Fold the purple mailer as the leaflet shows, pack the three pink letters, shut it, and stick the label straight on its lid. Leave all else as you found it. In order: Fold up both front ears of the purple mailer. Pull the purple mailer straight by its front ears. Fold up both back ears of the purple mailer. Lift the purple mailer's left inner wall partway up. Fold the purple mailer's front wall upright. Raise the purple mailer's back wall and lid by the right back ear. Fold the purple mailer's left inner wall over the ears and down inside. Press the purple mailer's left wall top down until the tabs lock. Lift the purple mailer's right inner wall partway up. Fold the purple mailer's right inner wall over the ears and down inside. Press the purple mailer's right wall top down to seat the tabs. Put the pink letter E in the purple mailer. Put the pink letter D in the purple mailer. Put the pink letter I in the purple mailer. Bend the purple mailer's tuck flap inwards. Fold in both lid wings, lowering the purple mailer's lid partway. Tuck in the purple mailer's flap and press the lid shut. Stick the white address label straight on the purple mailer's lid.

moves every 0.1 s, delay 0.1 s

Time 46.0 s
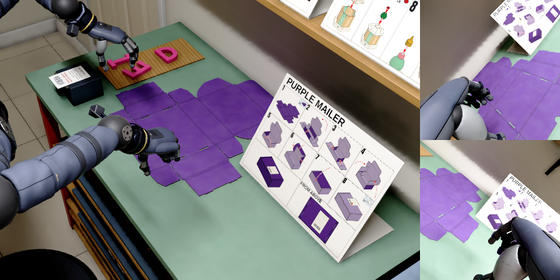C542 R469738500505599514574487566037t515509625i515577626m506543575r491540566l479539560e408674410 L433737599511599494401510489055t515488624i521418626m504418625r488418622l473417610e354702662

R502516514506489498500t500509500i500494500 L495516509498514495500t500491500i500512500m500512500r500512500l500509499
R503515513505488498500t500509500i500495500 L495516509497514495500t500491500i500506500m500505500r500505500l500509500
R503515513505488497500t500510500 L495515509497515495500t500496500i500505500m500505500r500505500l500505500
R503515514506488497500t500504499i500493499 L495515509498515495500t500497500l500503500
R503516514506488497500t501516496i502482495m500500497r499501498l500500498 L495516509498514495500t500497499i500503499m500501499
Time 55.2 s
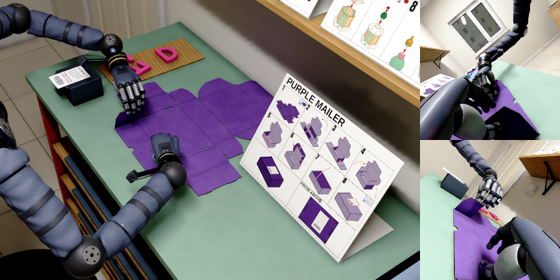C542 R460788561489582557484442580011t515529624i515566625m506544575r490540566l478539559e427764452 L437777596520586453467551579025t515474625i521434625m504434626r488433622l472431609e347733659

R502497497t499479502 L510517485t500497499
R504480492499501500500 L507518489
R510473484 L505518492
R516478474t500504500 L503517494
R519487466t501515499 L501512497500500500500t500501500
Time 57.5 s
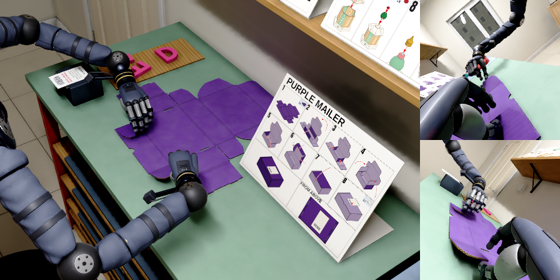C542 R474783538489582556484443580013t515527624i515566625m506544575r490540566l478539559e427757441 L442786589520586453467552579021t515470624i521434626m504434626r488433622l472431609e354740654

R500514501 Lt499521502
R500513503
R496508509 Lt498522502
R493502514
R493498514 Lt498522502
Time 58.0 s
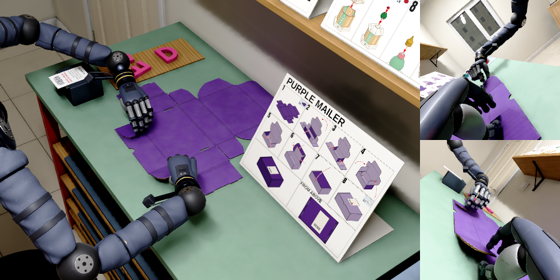C542 R472788540489582556484443580011t515529624i515566625m506544575r490540566l478539559e426760443 L442786589520586453467552579022t515470624i521434626m504434626r488433622l472431609e354740654

R495493511t500498501 Lt499523502
R495485510
R495479510 Lt498524502
R493479513t500501500
R491481517e507495501
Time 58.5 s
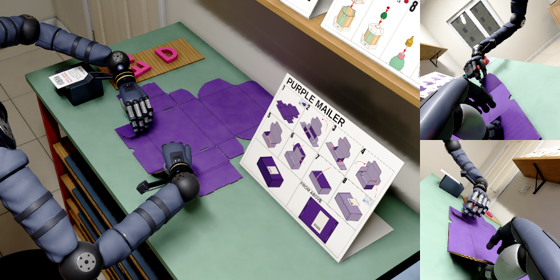C542 R469781546489582556484443581014t515526625i515566625m506544575r490540566l478539559e427759444 L442786589520586453467552579023t515471624i521434626m504434626r488433622l472431609e354740654

R489485521t500502500e507497504 Lt498524501
R488491523e505500507
R487498524t501503499
R487505524t501504499
R487511522
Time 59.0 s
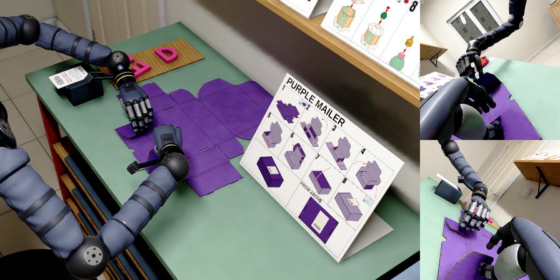C542 R461777559489582556484443581013t515527624i515566625m506544575r490540566l478539559e430759448 L442786589520586453467552579023t515472624i521434626m504434626r488433622l472431609e354740654

R490515519
R493518514
R495518510 L498506504
R497518507 L496488508e495489507
R498516505 L493468512e491478513
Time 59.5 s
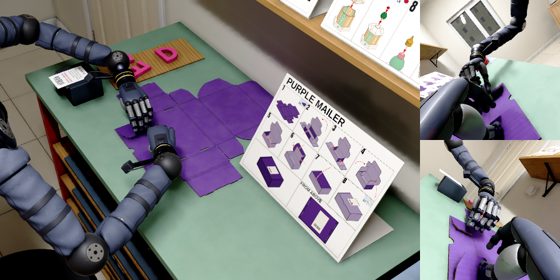C542 R458785566489582556484443580011t515529624i515566625m506544575r490540566l478539559e428763453 L441785589520586453466551579029t514477625i521434625m504434626r488433622l472431609e354740654

R499510502 L491456512502499500500t500509500e487472515
R499503500t499495501 L489458510505498500500t501487500e485471514
R502483496t500491502 L490472507508496500500t502480500
R506463491t500489503 L491488504511495500500t501482499
R507454486498499497500t500493502 L491496502512495500500
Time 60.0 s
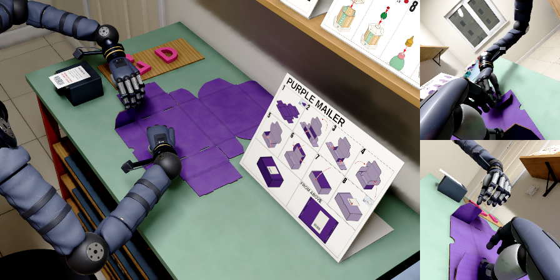C542 R459779565489582556485443581013t515527624i515566625m506544575r490540566l478539559e430761452 L436767595522591465462541583028t515477625i521434626m504434626r488433622l472431609e346724662

R503458485495498495500t500499500 L491498501512494499500t500496499
R501473488493498493500 L490501501514493499500
R499489491492497492500t500502499 L489502501515493500500
R497497492492496491500t500501500 L489503501516493500500
R497499491491496491500 L489504500516493500500
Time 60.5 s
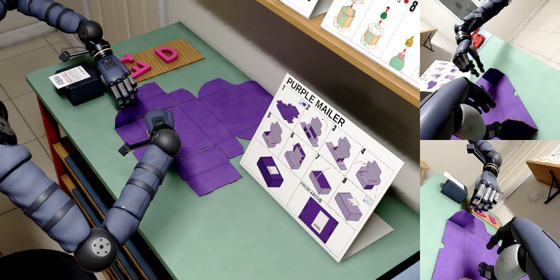C542 R459767558497589546475455586013t515527624i515566625m506544575r490540566l478539559e436753447 L431768597526596490453521585024t515473624i521434626m504434626r488433622l472431609e343715664

R496501490490496489500 L489504500516492500500
R495502490489496488500 L490503501515493499500e506491499
R494502491488495488500e510486498 L495501501509496499500
R495503491487495488500 L499500501503498500500
R495504491488496487500
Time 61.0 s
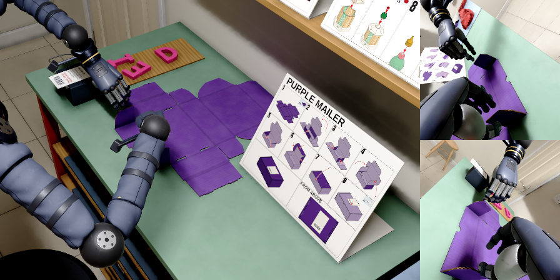C542 R457768552514595527460480590013t515527624i515566625m506544575r490540566l478539559e440746445 L427769598526595516443502582024t515473624i521434626m504434626r488433622l472431609e344709664

R495504491489496488500
R497502494493497493500
hold
hold
R500500500
hold
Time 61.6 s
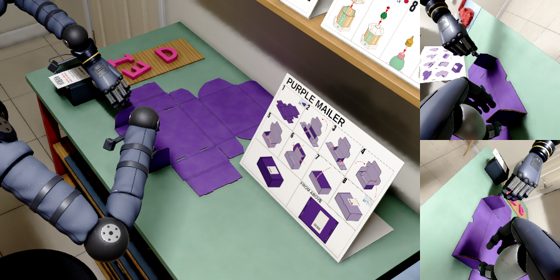C542 R456769549526595516454498589013t515527624i515566625m506544575r490540566l478539559e443743446 L427769598526595516443502582024t515473624i521434625m504434626r488433622l472431609e345709664

hold
R499500499
R499500499
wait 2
R504511501 L505512498
R508522501 L510523496
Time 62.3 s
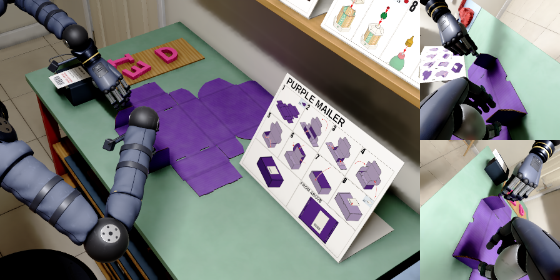C542 R456769549526595516454498589013t515527624i515566625m506544575r490540566l478539559e442743446 L427769598526595516443502582024t515473624i521434626m504434626r488433622l472431609e345709664

R509526502 L510525498
R507522503 L507521501
R502512502 L503513502
hold
hold
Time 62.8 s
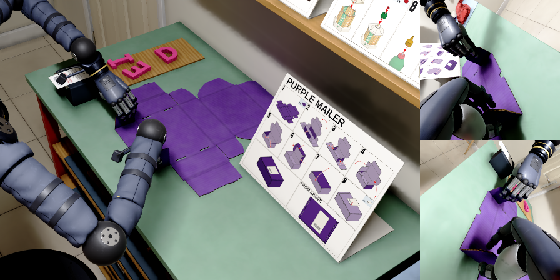C542 R460780550526595516454498589013t515527624i515566625m506544575r490540566l478539559e441746447 L431780598526595516443502582024t515473624i521434626m504434626r488433622l472431609e349715663

hold
R501500500
hold
Rt500505500i500496500 Lt500495500i500505500m500506500r500505500l500505500
hold
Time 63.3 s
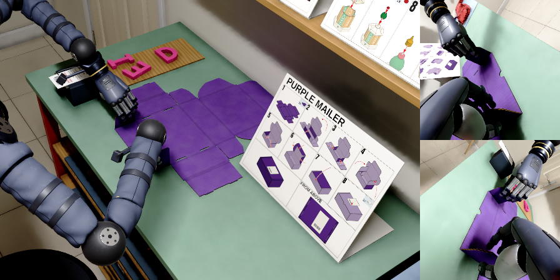C542 R460780550526595516454498589013t515527624i515566625m506544575r490540566l478539559e441746447 L431780598526595516443502582024t515473624i521434626m504434626r488433622l472431609e349715663

Rt500505500i500495500 Lt500495500i500506500m500506500r500505500l500505500
Rt500505500i501495500 Lt500496500i500506500m500506500r500505500l500505500
Rt500504500i501495500 Lt500496500i500506500m500506500r500505500l500505500
Rt500505500i501495500 Lt500496500i500506500m500506500r500505500l500505500
Rt500505500i500495500 Lt500495500i500506500m500506499r500505500l500505500
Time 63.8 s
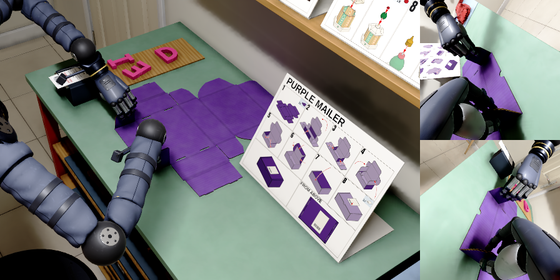C542 R460780550526595516454498589002t515534625i516559625m506543575r490540566l478539559e441746447 L431780598526595516443502582008t515466624i521443626m504444626r488441622l472439609e349715663

Rt500505500i500495500 Lt500495500i500505499r500506500l500505500
Rt499505500i500495500 Lt500497499i500503499m500502499r500509500l500508500
Rt500503499 Lt501490496i500504498m500503498r500502499
Rt501509496i502491496m500500498r500500498l500500499 Lt502483493i499506497m500504498r501504498
Rt502515494i503485493m500500497r500500497l501500497 Lt502482493i499507497m500504498r501505498
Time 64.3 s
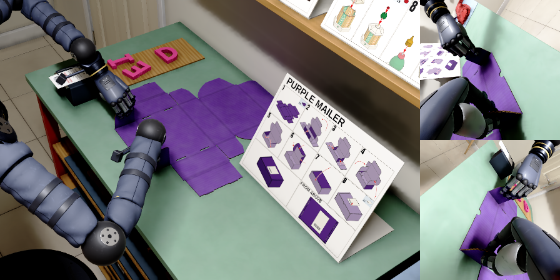C542 R460780550526595516454498589000t515539625i516554626m506543575r490540566l478539559e441746447 L431780598526595516443502582000t515464625i521450625m504448625r487448623l472449609e349714663

Rt502517493i503484492m500500497r500500497 Lm501505498r501504498l501501500
Rt502517494m500500497r500500497l501501497 Li500507497r501504498
R498500501m500500497r500500497
R497500504m500500497r500500497l500500498 L501500499500499500500
R496500506m500500497r500500497l500500498
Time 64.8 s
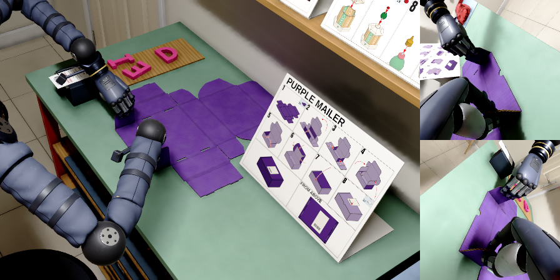C542 R459780550526595516454498589000t515541624i516553625m506544569r490540561l479540555e441747447 L431780598526595516443502582000t515463624i521450624m505449625r488448622l472451609e349715663

R496500506 L501501498
R497500505m500500497r500501497l500501498
hold
Rt503515494i503483493m500500497l500501498
Rr500501499
